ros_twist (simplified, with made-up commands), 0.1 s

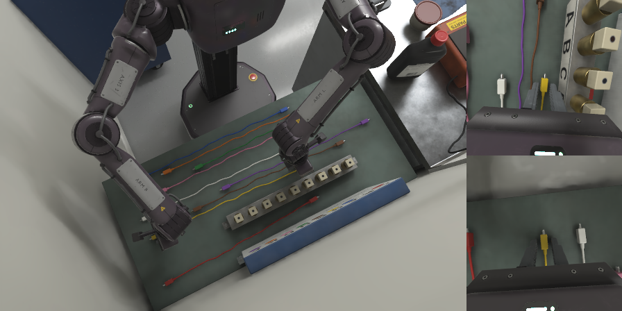R 509 -495 15, 0 -42 -91, -100 1 0, 26. L 514 36 29, 19 22 -96, 98 -1 19, 21. Base. Camera 602 -259 1143, -19 9 -98, 44 90 0

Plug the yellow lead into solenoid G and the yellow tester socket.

right_twist: {linear: {x: 0.000, y: 0.000, z: 0.000}, angular: {x: 0.00, y: 0.00, z: 0.00}}
right_gripper: {position: 0.026}
left_twist: {linear: {x: 0.003, y: 0.011, z: -0.030}, angular: {x: 0.00, y: 0.00, z: 0.00}}
left_gripper: {position: 0.021}
cmd_vel: {linear: {x: 0.000, y: 0.000}, angular: {z: 0.00}}
